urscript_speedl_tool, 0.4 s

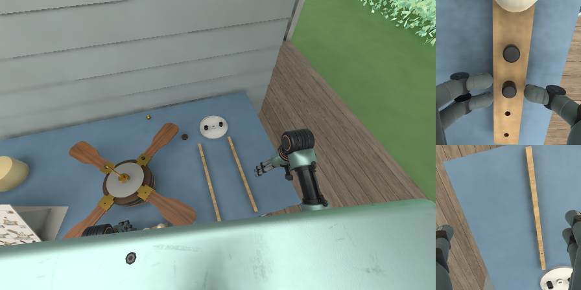R 237 671 266, 0 100 0, -99 0 -10, 126, tips 0 -75 146, 12 74 147, -12 74 147. L -409 895 23, 0 100 0, 26 0 -96, 32, tips 0 25 129, 12 -24 130, -12 -24 130. Base. Camera 917, 0 87 50, 100 0 0

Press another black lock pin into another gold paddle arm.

speedl(in_tool([0.000, 0.000, 0.000, 0.00, 0.00, 0.00]), a=5) # right
rq_move(0) # right
set_thumb([0.000, 0.000, 0.000]) # right
set_index([0.000, 0.000, 0.000]) # right
set_middle([0.000, 0.000, 0.000]) # right
speedl(in_tool([-0.001, -0.001, 0.000, 0.00, 0.00, 0.00]), a=5) # left
rq_move(203) # left
set_thumb([0.000, -0.015, -0.001]) # left
set_index([0.000, 0.010, 0.001]) # left
set_middle([0.000, 0.011, 0.000]) # left
set_base([0.000, 0.000, 0.000])
